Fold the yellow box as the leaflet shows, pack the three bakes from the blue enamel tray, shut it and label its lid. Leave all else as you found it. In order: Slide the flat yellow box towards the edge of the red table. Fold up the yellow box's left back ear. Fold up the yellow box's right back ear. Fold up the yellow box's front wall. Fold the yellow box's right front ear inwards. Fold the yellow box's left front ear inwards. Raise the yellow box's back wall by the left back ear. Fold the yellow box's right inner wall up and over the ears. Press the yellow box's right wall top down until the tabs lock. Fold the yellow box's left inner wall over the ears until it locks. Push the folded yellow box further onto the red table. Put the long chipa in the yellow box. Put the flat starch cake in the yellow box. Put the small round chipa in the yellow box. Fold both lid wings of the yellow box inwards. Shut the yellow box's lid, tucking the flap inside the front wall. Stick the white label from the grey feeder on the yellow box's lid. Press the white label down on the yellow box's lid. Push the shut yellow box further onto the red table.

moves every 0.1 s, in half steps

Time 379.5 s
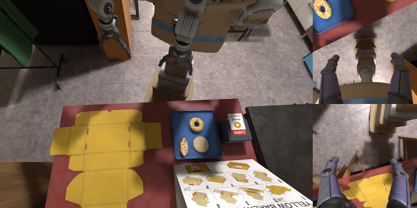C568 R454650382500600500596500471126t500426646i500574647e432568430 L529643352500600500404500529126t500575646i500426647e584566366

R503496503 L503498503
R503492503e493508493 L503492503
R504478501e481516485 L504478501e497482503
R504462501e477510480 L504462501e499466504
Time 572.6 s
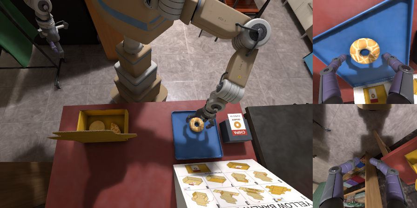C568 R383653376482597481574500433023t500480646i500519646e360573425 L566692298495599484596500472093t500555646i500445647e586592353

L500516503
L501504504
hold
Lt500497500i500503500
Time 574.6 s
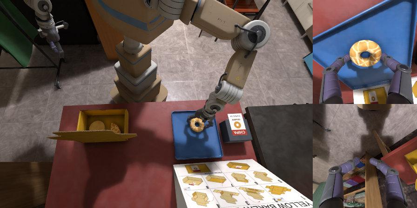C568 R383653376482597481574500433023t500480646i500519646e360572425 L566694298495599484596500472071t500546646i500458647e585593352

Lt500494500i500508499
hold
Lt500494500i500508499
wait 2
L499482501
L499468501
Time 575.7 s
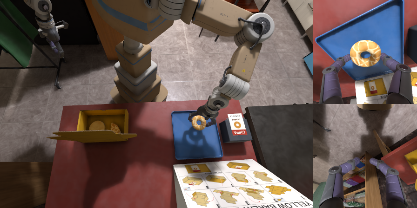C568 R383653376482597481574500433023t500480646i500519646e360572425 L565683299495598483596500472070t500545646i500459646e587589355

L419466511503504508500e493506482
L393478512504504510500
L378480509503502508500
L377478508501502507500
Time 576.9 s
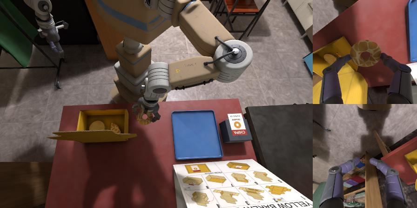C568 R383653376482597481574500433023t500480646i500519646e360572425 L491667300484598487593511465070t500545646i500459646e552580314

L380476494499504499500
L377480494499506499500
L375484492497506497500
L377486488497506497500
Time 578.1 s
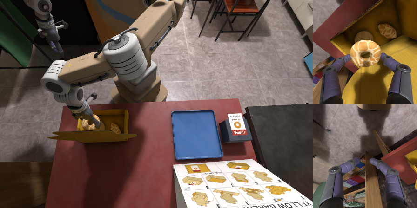C568 R383653376482597481574500433023t500480646i500519646e360572424 L432667291493599485589500455070t500545646i500459646e485576313

hold
hold
hold
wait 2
L503496503
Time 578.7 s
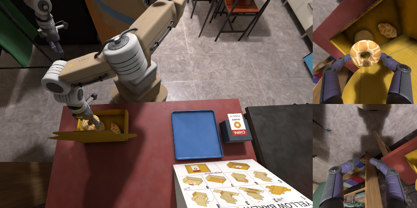C568 R383653376482597481574500433023t500480646i500519646e360572424 L432667291492599485589500455070t500545646i500459646e486577313

L504496504
hold
L503496503
hold
hold
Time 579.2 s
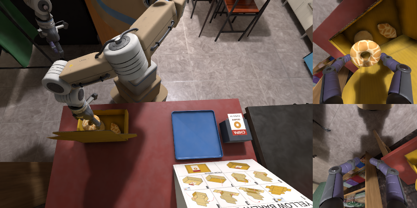C568 R383653376482597481574500433023t500480646i500519646e360572424 L432667291492599485589500455070t500545646i500459646e486577313

L503508503
L503520503
L503534503
L503544503
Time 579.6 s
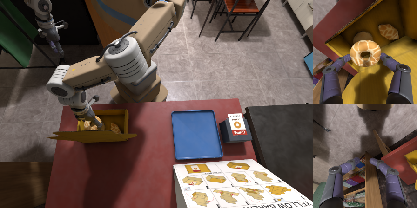C568 R383653376482597481574500433023t500480646i500519646e360572424 L432671291493599485589500455070t500545646i500459646e485579313

L503556500
L504566501
L503562503
L501548501499498501500
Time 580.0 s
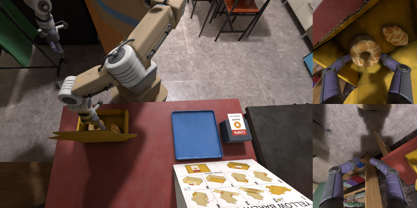C568 R383653376482597481574500433023t500480646i500519646e360572424 L433686291493599485589500455070t500545646i500459646e483588315

L503536503
L503522503
L501510504
L501500504
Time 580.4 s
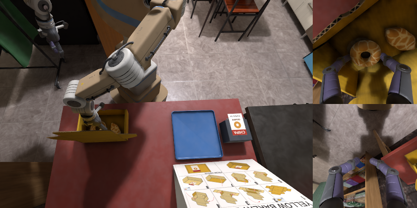C568 R383653376482597481574500433023t500480646i500519646e360572424 L433691291492598484590500456070t500545646i500459646e482593316

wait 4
Lt500496499i500505499
Lt500499500i500502500
Lt500501500i500499500
Lt500503501i500497501
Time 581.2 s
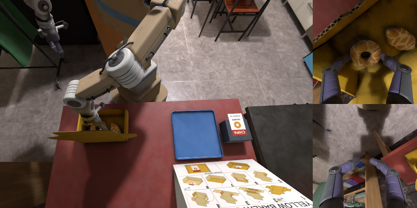C568 R383653376482597481574500433023t500480646i500519646e360572424 L433691291492598484590500456072t500546646i500458646e482593316

Lt500503500i500497500
hold
Li500497500
Li500497500
Li500497500
hold
Lt500503500i500496500
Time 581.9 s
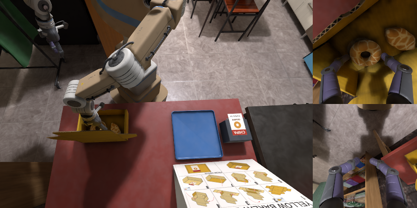C568 R383653376482597481574500433023t500480646i500519646e360572424 L433691291492598484590500456083t500550646i500451647e482593316

Li500496500
hold
hold
Lt500503500i500497500
Li500497500
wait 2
L503492503
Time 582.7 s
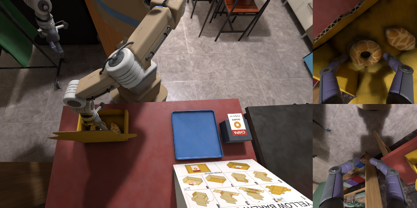C568 R383653376482597481574500433023t500480646i500519646e360572424 L433691291492598484590500456091t500554646i500447647e482593316

L503466503
L500438503
L500424503e501450493
L501424504
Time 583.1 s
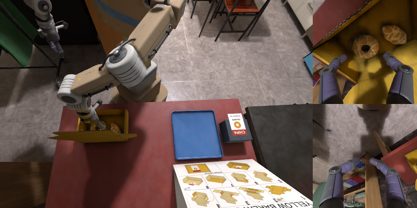C568 R383653376482597481574500433023t500480646i500519646e360572424 L432682291492598484590500456091t500555646i500447647e485585314

L503430503
L503442503
L501456501
L500470503
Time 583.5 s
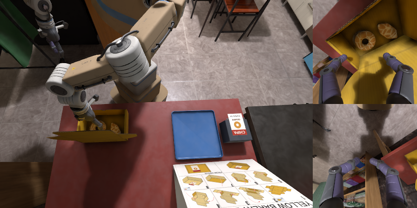C568 R383653376482597481574500433023t500480646i500519646e360572424 L433668290492598484590500456091t500555646i500447647e487578313

L501484504
hold
hold
hold
L509496514500504500500
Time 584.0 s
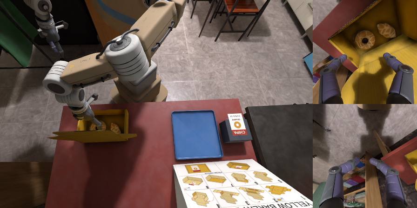C568 R383653376482597481574500433023t500480646i500519646e360572424 L433667291492598484590500456091t500555646i500447647e487577313

L514496528499508501500
L523494542497512503500
L532494556496516501500
L539494569494520503500e537486488
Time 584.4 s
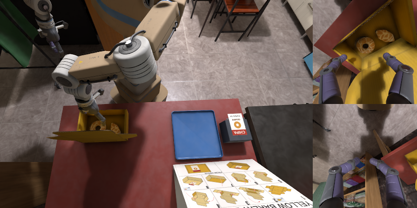C568 R383653376482597481574500433023t500480646i500519646e360572424 L437666298490598483586500448091t500555646i500447647e493576310

L543492579494522503500e535486490
L540492576496522504500
L533492566497520503500
L526496548499514501500
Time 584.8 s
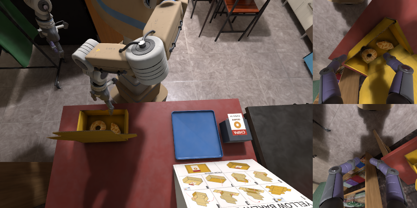C568 R383653376482597481574500433023t500480646i500519646e360572424 L445665313483597481577500436091t500555646i500447647e500574308

L517496531499510501500
L509496517
L503496508
hold
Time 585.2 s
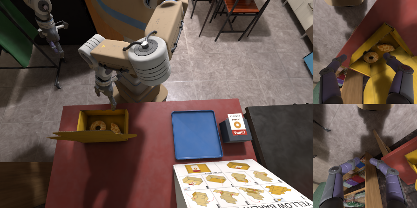C568 R383653376482597481574500433023t500480646i500519646e360572424 L447665317482596481574501432091t500555646i500447647e501574308

hold
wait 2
B501500503
B504498510
L501498501 B508496521
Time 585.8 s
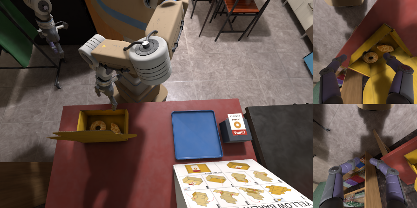C568 R383653375482597481574500433023t500480646i500519646e360572423 L448665317482597481574501433091t500555646i500447647e502574308

B513494533
B517493544
B520492552
B524490562
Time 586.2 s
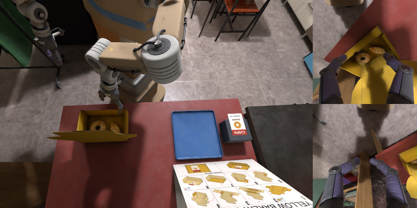C568 R384653361485597479582500443023t500480646i500519646e355572406 L455665312485597479582501443091t500555646i500447647e510574310

B527489569
B530489575
B532488579
B532488580
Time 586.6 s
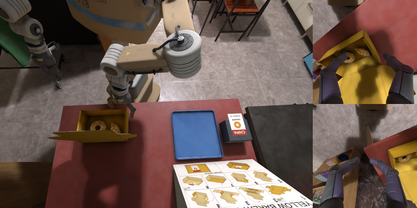C568 R389653338490597476592500462023t500480646i500519646e351572376 L469665305490597476592501462091t500555646i500447647e523574315

B532488581
B532488580
B530488576
B528489573
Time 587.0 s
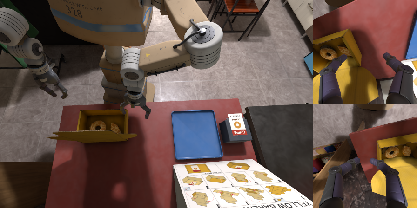C568 R400653315496597474599500484023t500480646i500519646e354572343 L486665301495597474599501484091t500555646i500447647e536574323

B525490564
B522491556
B518492547
B515494538
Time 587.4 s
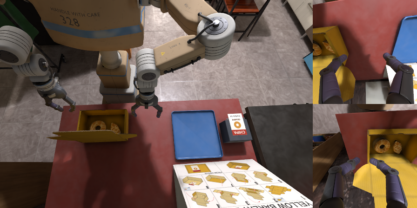C568 R411653300500597474600500501023t500480646i500519646e361572320 L498665301500597474600501501091t500555646i500447647e544574332

B511496527
B506497516
hold
hold
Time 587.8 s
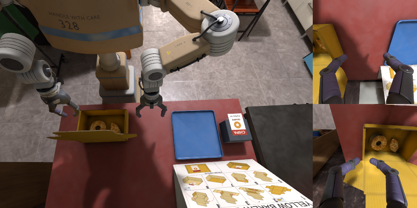C568 R415653296501597474600500507023t500480646i500519646e365572313 L502665302501597474600501506091t500555646i500447647e546574334

hold
hold
hold
L486492503503500500500
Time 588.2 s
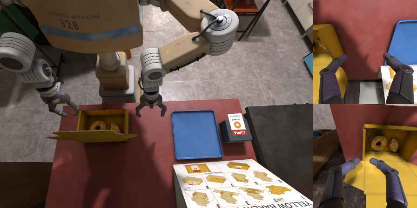C568 R415653296501597474600500507023t500480646i500519646e364572313 L502665302501597474600501506091t500555646i500447647e546574334

L473486504506500500500
L458480506511500500500
L443476506516500501500
L428470508518500501500e426470472
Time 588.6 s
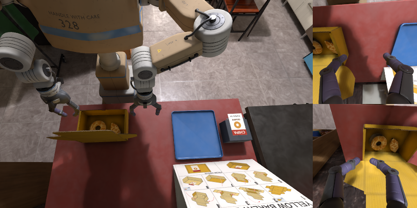C568 R415653296501597474600500507023t500480646i500519646e364572313 L494662303501598481600501506091t500555646i500447647e539571330

L417464508523502500500e412462472
L419464508521502501500e416464479
L434472508518500501500e429466489
L452478506513500501500
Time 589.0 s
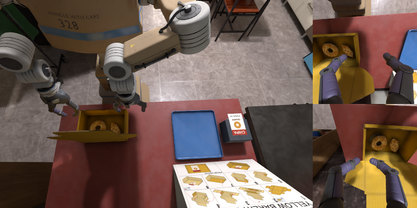C568 R415653296501597474600500507023t500480646i500519646e365572313 L478656304500600496600500506091t500555646i500446647e522563326

L469486506508500500500
L484492504
hold
hold
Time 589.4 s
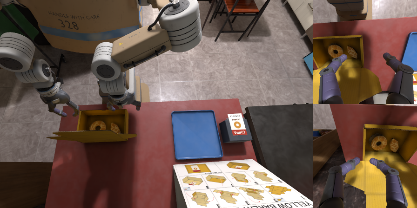C568 R415653296502597474600500507023t500480646i500519646e364572313 L474654304500600500600500506091t500555646i500446647e518562326

hold
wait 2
L501498501
hold
L503498503
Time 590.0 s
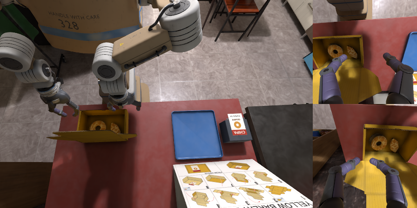C568 R415653296502597474600500507023t500480646i500519646e364572313 L474654304500600500600500506091t500555646i500446647e518562326

hold
hold
Lt500501500i500498500
Lt500506501i500494501
Lt500513501i500487501
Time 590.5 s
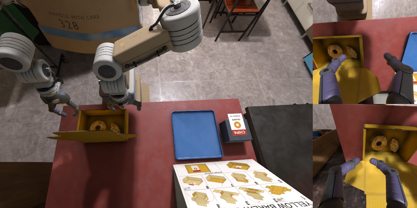C568 R415653296502597474600500507023t500480646i500519646e364572313 L474654304500600500600500506099t500558647i500443647e518562326

Lt500517500i500483500
Lt500511500i500486499
hold
Lt500503499
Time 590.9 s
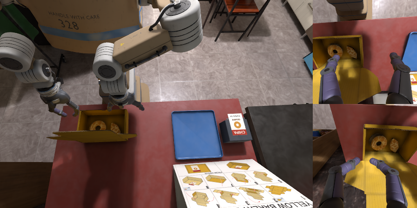C568 R415653296502597474600500507023t500480646i500519646e364572313 L474654304500600500600500506126t500572647i500426647e518562326

hold
hold
L501490496497510500500t500497501i500504502
L503482491496520499500t500491503i500512504
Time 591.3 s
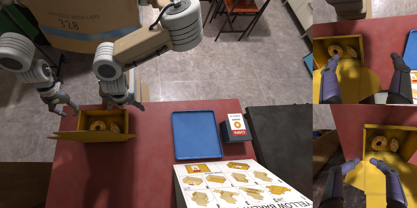C568 R415653296502597474600500507023t500480646i500519646e364572313 L474653303500600499600500501126t500573646i500428647e518562326

L504476490496524499500t500495500i500505500
L504476490494524497500t500497499
L506478489494524497500t500500498i500499497
L506478489494524497500t500498499i500501498
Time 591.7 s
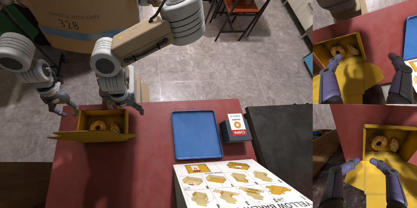C568 R415653296502597474600500507023t500480646i500519646e364572313 L475649301501600496599498486118t500568646i500433647e518558327

L506478491494522497500t500497500i500504500
L506478491494522497500t500496500i500505500
L506478489494524497500t500496500i500506500
L506480489494524497500
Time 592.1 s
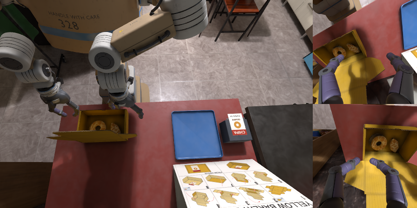C568 R415653296502597474600500507023t500480646i500519646e364572313 L477645298502600491594495467107t500563646i500439647e519555329

L504478490494522497500t500498500i500505500
L504478490494522497500t500492500i500505500
L506478491494524497500t500497500i500505500
L507478490494524497500t500492500i500505500
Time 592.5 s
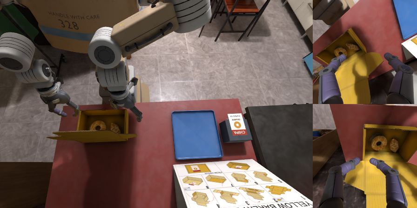C568 R415653296502597474600500507023t500480646i500519646e364572313 L478641295502599487588492453096t500557646i500444647e519551330

L504478490496522499500t500499500i500505500
L504478490496522499500t500493500i500505500e500484508
L506478489494524497500t500498500i500502500
R499494501500496500500t500498500i500502500 L506480489494524497500t500495500i500511500
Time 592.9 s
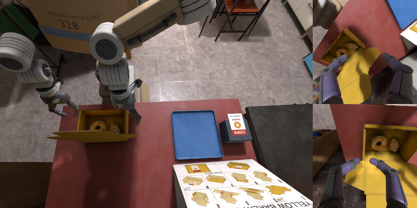C568 R415653296502597474600500507023t500480646i500519646e364572313 L479636292501599483577488437086t500552646i500449646e520548332

R490480493501480504500e487474504 L504488487497522497500t500499500i500505500
R480464486503460508500t500498500i500502500e480444511 L501494484500522497500t500492500i500505500
R474454480504450513500e480430517 L498498482501522499500t500498500i500505500
R476454482504450513500t500498500i500502500e485432521 L498500482503522497500t500491500i500516499
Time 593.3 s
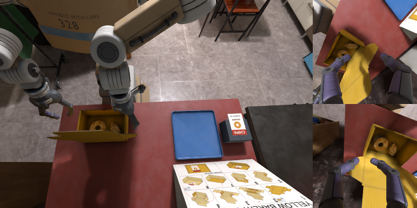C568 R412647293502597476595505530027t500478646i500521646e361563315 L479636288500599483567487427074t500547646i500456647e520547332

R476454482504450513500e487434524 L500502483501522496500i500505500
R476456482504450513500t500497500i500503500e490446521 L500502483501522496500t500495500i500507500
R479458479506448511500t500498500e492462517 L500500483503522497500t500486498i500519496
R481464476504450510500t500498500i500503500 L498500482503522497500t500496500i500503500
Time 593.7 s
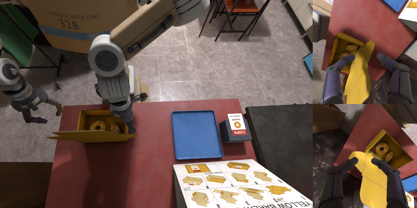C568 R406637288502598481574512567033t500475646i500524646e358551320 L479637284500599486552488416046t500535646i500473645e516548331

R490480468504450510500 L500502480500522497500t500495500
R500496460504450510500t500498500i500502500 L500502480500522497500t500498500i500499501
R507504456504452510500 L501500482503522497500t500496500i500499501
R508504458503452508500t500498500i500502500 L501500482503522497500t500495500i500502500
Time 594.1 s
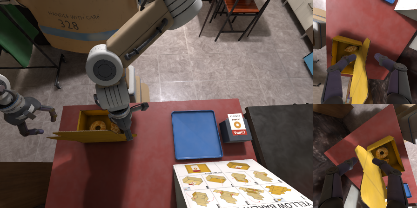C568 R406637279501599485545513589037t500473646i500526646e362550320 L479637279500599488537489408044t500532646i500471646e512549330

R505504463504456507500 L501500484500520497500t500497500i500504500
R504502470503462506500t500499500 L500500489500516497500t500492498i500513497
R503500477501472504500 L499498493501512499500t500497500i500504500
R503500486500482503500 L500498497501508499500t500492499i500510498
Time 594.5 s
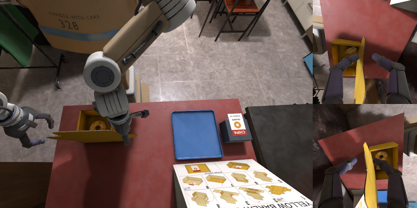C568 R407638272501599489521511597039t500472646i500528646e369552319 L479638276500599489527489404031t500526645i500478645e509550329

R501500496499492501500 Lt500503502i500494502
L500498503t500503501
hold
hold
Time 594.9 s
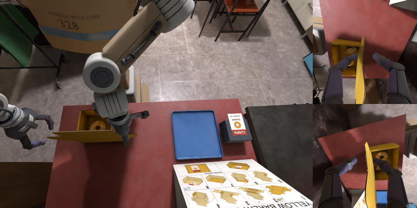C568 R407638272501599488519512598039t500472646i500528646e370552319 L479638276500599489526489404038t500528646i500473647e508550329

hold
hold
R501518501501500499500t500502499i500497499 L503518503500498500500t500497499i500504499
R500538500503500500500t500508498i500489497 L503538503501494501500t500493498i500511497
R500544500t500504500i500496500 L501544501503496500500t500496499i500506499
